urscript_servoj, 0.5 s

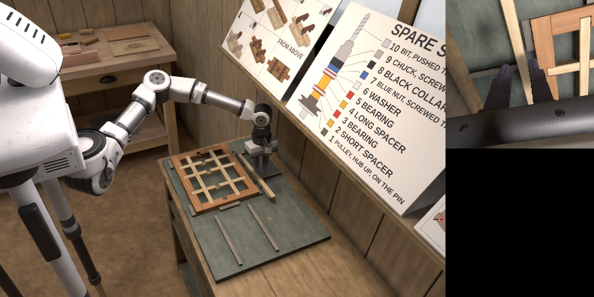R joints -45 107 107 87 68 71 -124, 810 15 895, 0 -9 -100, -100 4 0, 24. Torso joints 630. Base. Camera 271 -795 1770, 33 70 -63, 90 -43 0
servoj([-0.7776, 1.8602, 1.8717, 1.5179, 1.1799, 1.2471, -2.1634])
rq_move(200)
set_torso([0.630])
set_base([0.000, 0.000, 0.0000])

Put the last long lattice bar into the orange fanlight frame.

servoj([-0.7591, 1.8035, 1.9239, 1.5106, 1.2280, 1.1904, -2.1703])
set_base([0.000, 0.000, -0.0001])
